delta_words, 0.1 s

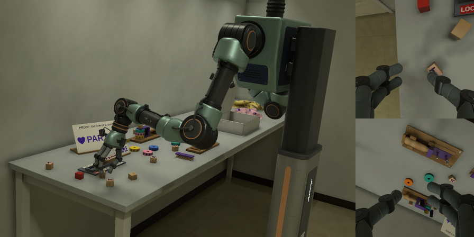R 187 325 1928, -30 91 30, -14 27 -95, 38, tips 0 -28 146, 12 27 147, -12 27 147. L -222 513 1330, -26 95 -15, 55 28 79, 38, tips 0 28 145, 12 -26 147, -12 -27 147. Base. Camera 1346, 2 22 97, 100 -8 0

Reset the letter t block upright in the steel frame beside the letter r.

R right 0 open 1t500500500i500500500m500500500 L right 13 up 1 away 14 tipaway 5 cw 14 tipright 13 open 1t500500500i500500500m500500500 B500500500
